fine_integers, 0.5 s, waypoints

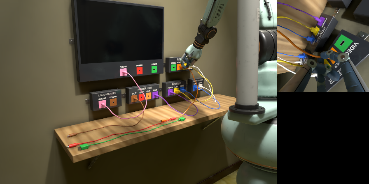R 514 -163 1043, 58 0 -81, 81 0 58, 14, tips 0 28 102, 8 -3 140, -8 -3 141. Base. Camera -368 763 1171, 81 -54 -22, -56 -83 -1
51419,-16313,104261,18683,18588,5981,1429,0,2840,10183,808,-332,14040,-782,-278,14077,0,0,0

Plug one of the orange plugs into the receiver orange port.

51868,-16121,104223,18678,18583,5986,1604,0,2862,10203,-915,-264,13124,940,-255,13107,-6,-5,-1
